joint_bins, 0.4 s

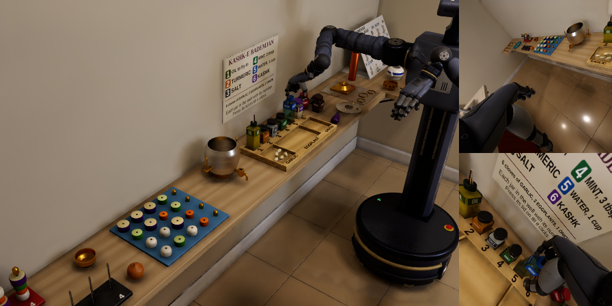R joints 81 95 -84 121 -126 100 -79, 370 -541 187, -8 -2 -100, 21 -98 1, 35, tips 15 13 124, 15 81 126, 7 43 74, -10 40 66, -21 39 59. L joints 86 18 -54 99 60 -101 45, 545 15 367, 0 0 -100, -93 37 0, 96, tips 15 12 123, 21 -106 124, 4 -106 125, -13 -107 122, -28 -104 102. Torso joints 676. Base. Camera 2217 477 1192, -67 -51 -53, -61 79 1

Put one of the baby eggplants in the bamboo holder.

138 185 111 159 125 117 125 91 128 128 128 128 128 128 128 128 128 128 128 128 128 128 128 128 128 128 128 128 128 128 255 128 128 128 128 128 128 128 128 128 128 128 128 128 128 128 129 128 128 128
